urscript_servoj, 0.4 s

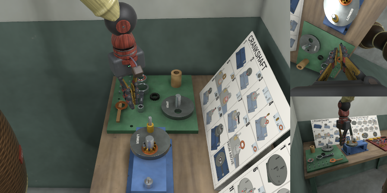R joints 3 13 35 95 3 34 -104, 574 -15 134, 5 3 -100, -99 -16 -5, 5. Torso joints 302. Camera 417 -713 743, 21 74 -64, 95 -31 -4
servoj([0.0443, 0.2299, 0.6091, 1.6604, 0.0563, 0.5921, -1.8189])
rq_move(245)
set_torso([0.302])

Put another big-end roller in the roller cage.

servoj([0.2790, 0.1752, 0.5794, 1.6765, 0.0968, 0.6516, -1.7336])
rq_move(255)
